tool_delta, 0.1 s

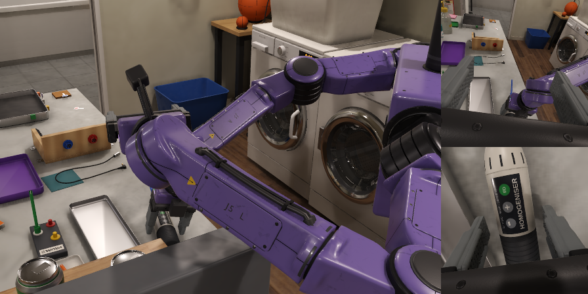R -116 688 955, -26 95 15, 94 21 28, 66. L -120 334 766, -25 19 95, 96 -2 26, 94. Camera 722, 1 45 89, 100 -1 0

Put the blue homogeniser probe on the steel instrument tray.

R500501505500500500460 L486486559497484494500
